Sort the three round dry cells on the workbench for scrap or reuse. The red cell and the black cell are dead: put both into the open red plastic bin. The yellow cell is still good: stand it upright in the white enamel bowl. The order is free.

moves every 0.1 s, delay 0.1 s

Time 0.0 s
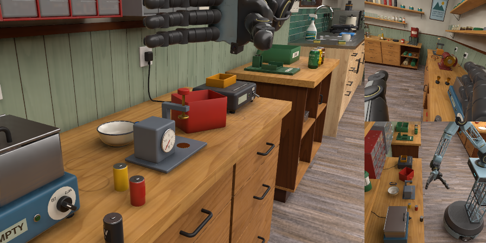C519 R509509377447512416415490552152t500408676i530590678m500590678r470590678e596396435

hold
R498505500501502498500t500503500i500497500m500497500r500497500
R495513499502506496500t500507500i500493500m500493500r500493500
R491521497503510494500t500510500i500490500m500490500r500490500
R488527496503512492500t500510499i500490499m500490499r500490499
R486530496504514491500t500509499i500490499m500490499r500490499
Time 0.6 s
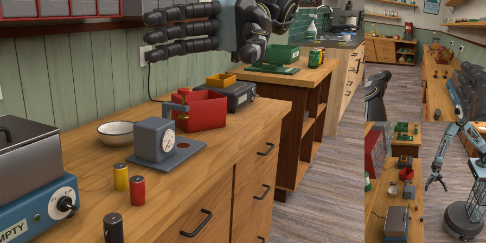C519 R506515376440518422420494560141t500416677i530581679m500581679r470581679e595397434

R486532497505515490500t500507500i500490500m500490500r500490500
R486532496505515490500t500507500i500490500m500490500r500490500
R486531496505515490500t500507500i500489500m500489500r500489500
R485531496505515490500t500507500i500489500m500489500r500489500
R485531496505515490500t500508499i500489500m500489500r500489500
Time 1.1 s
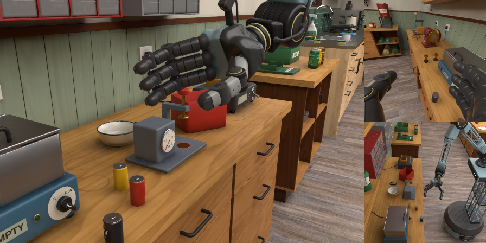C519 R497534375426536443439502579111t500429676i530563678m500563678r470563678e587400426

R486531496505515490500t500508499i500489500m500489500r500489500
R486531496505515490500t500509500i500489500m500489500r500489500
R485531496505515490500t500509500i500489500m500489500r500489500
R485530496506515489500t500510500i500488500m500488500r500488500
R487525497505513491500t500511500i500488500m500488500r500488500
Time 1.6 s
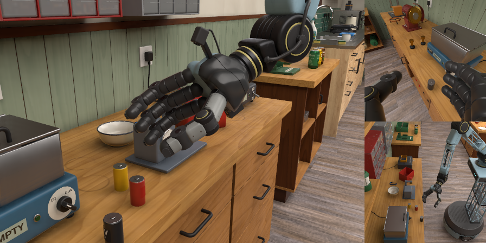C519 R489551373423554465462505592082t500441676i530546678m500546678r470546678e578405412

R492517497503509494500t500510500i500495500m500495500r500495500
R495511499503506496500t500510500i500495500m500495500r500495500
R495509500502506497500t500511500
R495511498502506496500t500511500e495502472
R495511498502505496500t500503500i500497500m500497500r500497500e495502458
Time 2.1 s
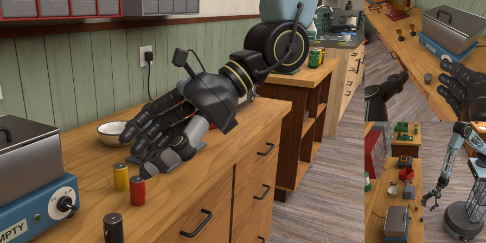C519 R486558373424560476473504596061t500454676i530538678m500538678r470538678e575406403

R495510498502505497500t500510498i500493499m500493499r500493499e496502447
R495510498502505497500t500502500i500499500m500499500r500499500e497504443
R495510498502505496500t500504500i500499500m500499500r500499500e498507443
R495509498502505496500t500500501i500503500m500503500r500503500e500508446
R494509499502506497500e501510450
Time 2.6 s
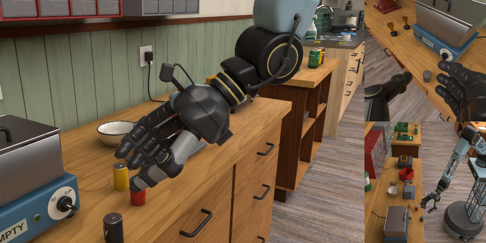C519 R483564372427567484482503598050t500461676i530535678m500535678r470535678e573409374

R495511499503506497500i500502500m500502500r500502500e501513453
R494512498503506496500e502515452
R494511498502506496500e502515457
R497507498e502510474
R499502500501502500500e501504489
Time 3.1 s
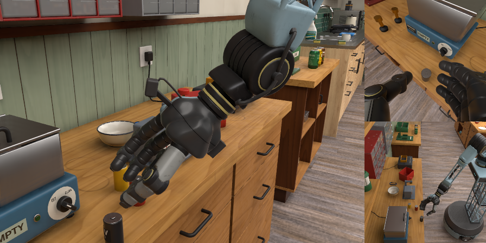C519 R481570371430571493491501600052t500461676i530536678m500536678r470536678e573416354

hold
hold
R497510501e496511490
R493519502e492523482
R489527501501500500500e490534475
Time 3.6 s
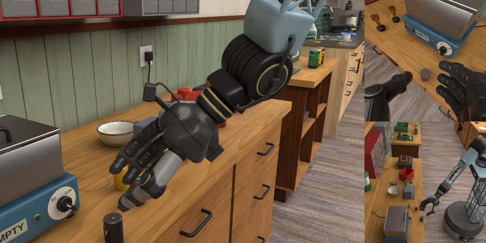C519 R480572372430571494491500600052t500461676i530536678m500536678r470536678e573417352

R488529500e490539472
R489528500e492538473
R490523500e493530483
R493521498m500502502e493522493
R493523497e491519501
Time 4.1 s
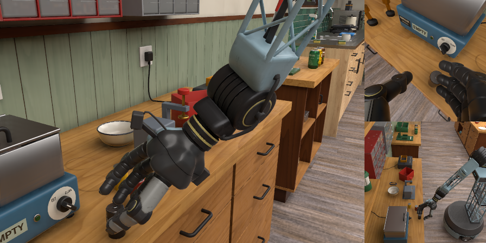C519 R474582373429570496492498600049t500461676i530536678m500533674r470537678e568434340

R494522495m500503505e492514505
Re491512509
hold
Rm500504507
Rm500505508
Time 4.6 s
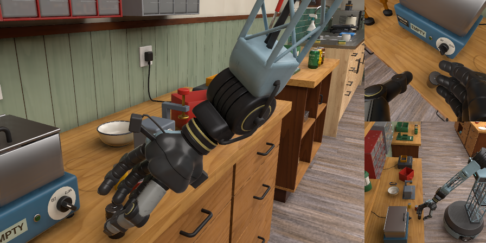C519 R474583373428570498493495600049t500461676i530536678m500533672r470537678e569436337

Rm500505509
R497519495m500507509
R500513496m500509509
R503504497m500511509
R505497499
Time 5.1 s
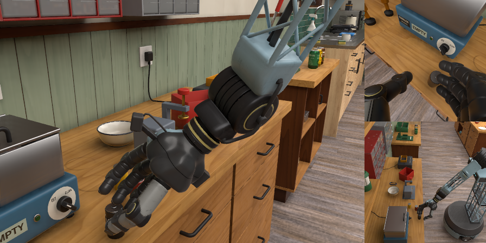C519 R475582372428570498493495600052t500461676i530536678m500536680r470537678e570434336

R507490503
R507486510m500508502
R506485516m500499497
R504491519m500494495
R501495518m500493495
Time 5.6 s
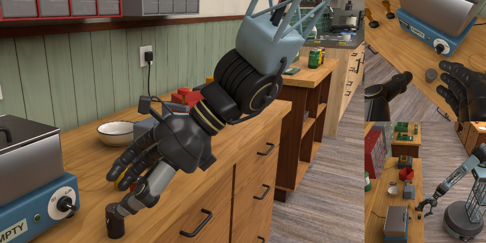C519 R478576377429571495492499600058t500461676i530536678m500543682r470537678e571428342

R501498511
hold
hold
hold
R495510500
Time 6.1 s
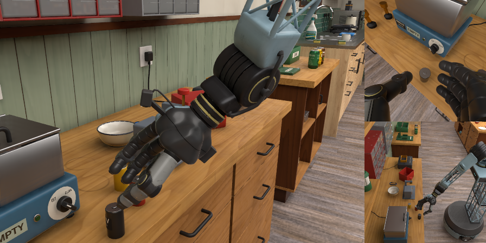C519 R478575380430571494492499600053t500461676i530536678m500537678r470537678e570426346

R490520500499500499500
R487526499
R488525499
R491519499
R494512499
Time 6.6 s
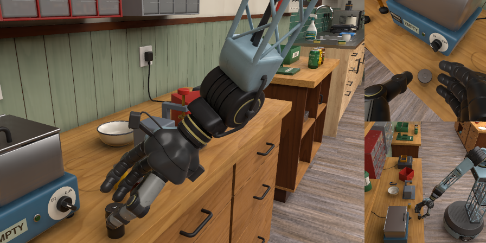C519 R473586380430572494492500600053t500461676i530536678m500537678r470537678e565435347

R497506500
hold
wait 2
Rt500504500i500497500m500496500r500497500
Rt500508500i500494500m500493500r500493500
Rt500510500i500490500m500490500r500490500
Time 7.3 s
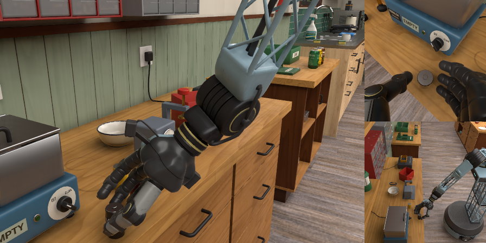C519 R472588380430571494492500600052t500462676i530536678m500536678r470537678e564439347

Rt500512500i500489500m500489500r500489500
Rt500512500i500489500m500488500r500489500
Rt500511500i500489500m500489500r500489500
Rt500503499i500501500m500499499r500501500
Rt500507496i500501499m500495497r500501499
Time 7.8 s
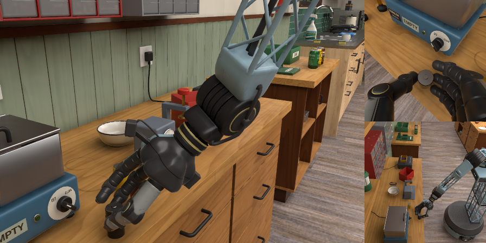C519 R472588380430571494492500600028t500474677i530521678m500525680r470521678e564438347

Rt500512494i500500498m500492496r500499498
hold
Rt500512496i500495499m500487497r500495499
Rm500485496
hold
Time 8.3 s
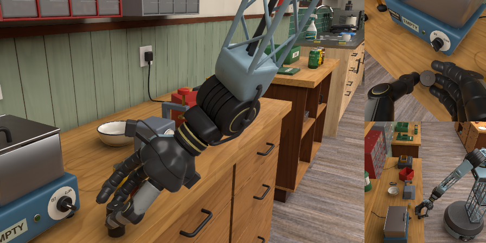C519 R472588380430571494492500600027t500478674i530518676m500528679r470520677e564439347

hold
R500486501498503499500
R501470503496507498500
R504457513494510498500e513455523
R508454523493511497500m500484495e515452533
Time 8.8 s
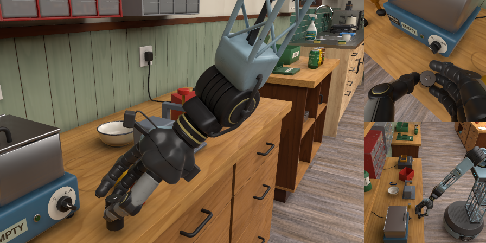C519 R472583380431572495496503600027t500478675i530517676m500527679r470520677e566432348

R510457532493510497500e515454538
R512461537494509498500e515458541
R513464541495508498500e515463543
R513467544496507498500e516466544
R514469545496507498500e517469545
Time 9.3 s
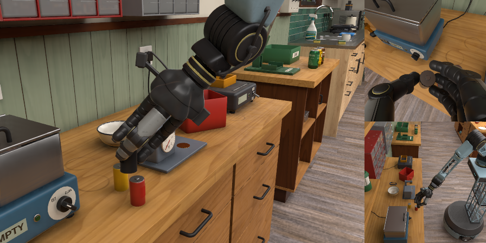C519 R477561397433574500515514598027t500478675i530516676m500527679r470520677e574410367

R514471546496506498500
R515473546496506498500
R515474548496506499500
R515475548496505499500
R515478549497505498500
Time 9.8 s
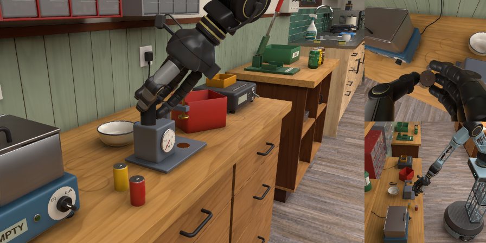C519 R485546421435576502527520594027t500478675i530516676m500527679r470520677e583396389

R515480549497506498500
R514483548496506498500e519489538
R514485549496506499500e518492537
R514487551496506498500e518494538
R514489553496506498500e517496538
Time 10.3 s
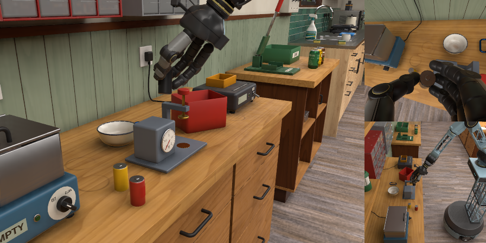C519 R493536449438578505538525589027t500478675i530516676m500527679r470520677e596388413

R514491553496506498500
R514495553496506498500
R514498553495507498500
R513501553495507498500
R513503554496507498500
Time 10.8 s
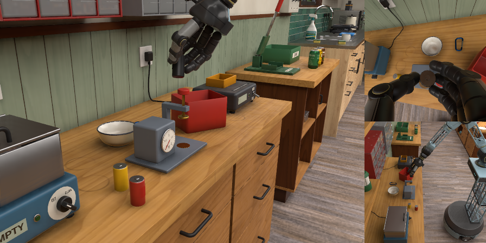C519 R500533474441580506548530582027t500478675i530516676m500527679r470520677e600388426

R512505554496507498500
R512507553496507498500t500510498m500483495r500496499
R512510553496508498500
R511512553496508498500
R511514551495508498500
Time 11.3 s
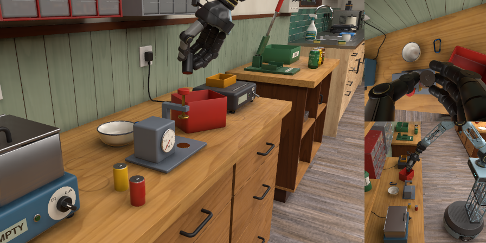C519 R506536503445583506560534572027t500477676i530516676m500527679r470519677e597396437

R511518550495509498500
R510524545495510498500
R508530538495511498500
R504530523495509498500
R502526509496507498500
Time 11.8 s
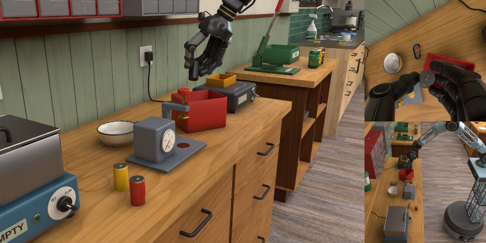C519 R511548528449586507572538558027t500477676i530516676m500527679r470519677e591411449

R501515502
R500505500500502500500
R500500500
hold
hold
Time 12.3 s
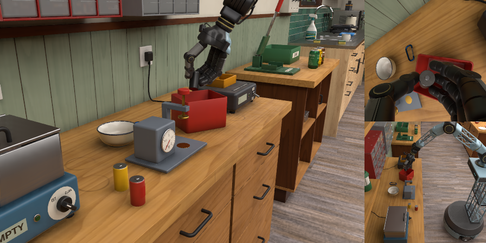C519 R512555530451587507577539551027t500477676i530516676m500527679r470519677e588416452

hold
R500511499
R498523499
R497535499e491522509
R496538499
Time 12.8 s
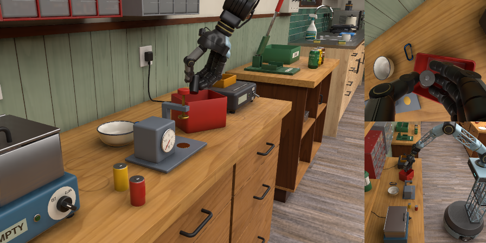C519 R511560530451587507577539551027t500477676i530516676m500527679r470519677e587419454

R498541498
R499540499
R501534501
R500526500
R500518499
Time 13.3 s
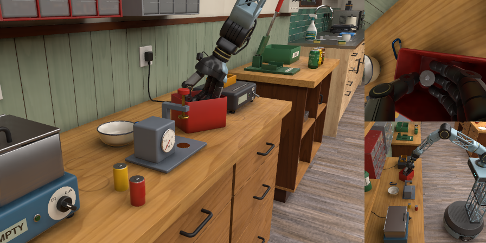C519 R510581530451587507577539551027t500477676i530516676m500527679r470519677e584433460

R501513499
hold
hold
R500500500
hold
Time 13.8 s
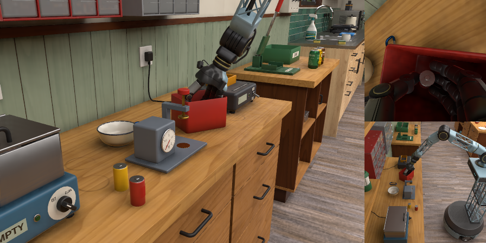C519 R511586529451587507577539551027t500477676i530516676m500527679r470519677e584437463

Rt500508497m500487496r500498499
Rt500503499m500496499r500499500
R500499500t500499500m500501500r500501500
Ri500501500
R500499500t500499500i500502500r500501500
Rt500499500m500500499r500502500
Rt500497500i500504500m500502500r500504500
Rt500492500i500508501m500506500r500507501
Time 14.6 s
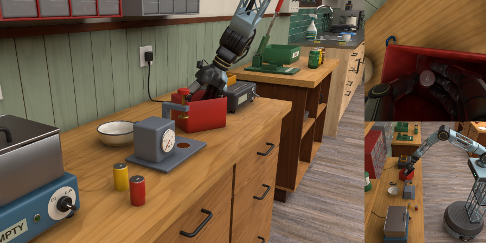C519 R510586529451587507577539551031t500475676i530518676m500529679r470521677e584436463

Rt500491500i500511502m500507500r500509501
Rt500494500i500509502m500504500
Ri500506501m500500499
Rr500502500
Ri500502500
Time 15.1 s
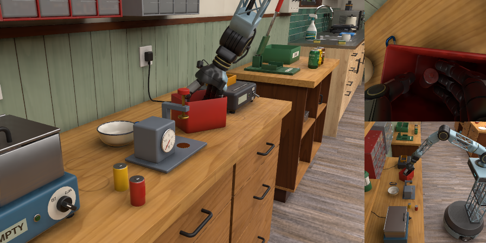C519 R510586529451587507577539551045t500467676i530529678m500535679r470530678e584436463

hold
Rm500499500
Rm500498500
R500497500
R500486500m500498500
